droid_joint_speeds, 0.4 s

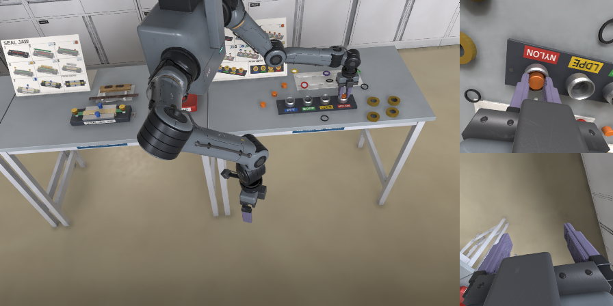R joints -40 122 7 130 -47 -3 142, 322 -382 234, 0 0 -100, 0 -100 0, 94. L joints 30 13 19 52 -15 -84 -76, 562 458 55, 0 0 -100, -93 -37 0, 27. Torso joints 605. Base. Camera 503 -976 1265, -24 59 -77, 95 30 -6

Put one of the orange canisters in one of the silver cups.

[0.00, 0.00, 0.00, 0.00, 0.00, 0.00, 0.00, 0.00, 0.01, 0.00, 0.01, -0.02, -0.01, -0.01, -0.01, 0.59, 0.000, 0.000, 0.000, 0.000]
